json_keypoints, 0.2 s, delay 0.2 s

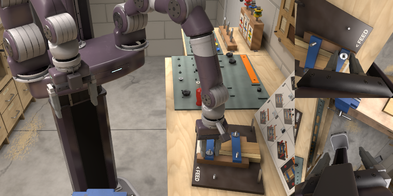R 321 -139 1162, 0 0 -100, 0 -100 0, 94. L 479 229 917, -1 0 -100, -48 -88 0, 36. Base. Camera 1030 -325 1630, -73 43 -54, 53 85 -4
{"right": {"points": [321.7, -138.9, 1281.6, 321.4, -82.0, 1161.5, 321.4, -196.0, 1161.6]}, "left": {"points": [479.6, 228.2, 1037.2, 465.5, 204.3, 917.2, 492.2, 253.2, 917.2]}, "base": [0.0, 0.0, 0.000]}

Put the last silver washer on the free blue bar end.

{"right": {"points": [321.6, -138.9, 1281.5, 321.5, -82.2, 1161.4, 321.5, -196.2, 1161.6]}, "left": {"points": [478.6, 229.5, 1051.9, 464.5, 205.6, 931.9, 491.2, 254.6, 932.0]}}
